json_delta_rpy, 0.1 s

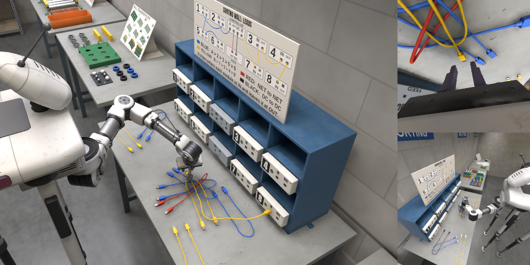R 683 54 51, 13 45 -88, -96 28 1, 32. Base. Camera 153 -964 1173, 39 68 -62, 87 -50 0

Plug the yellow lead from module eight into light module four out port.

{"arm": {"rotation": {"roll": -0.1, "pitch": -0.2, "yaw": 0.0}, "grip": 0.22}}
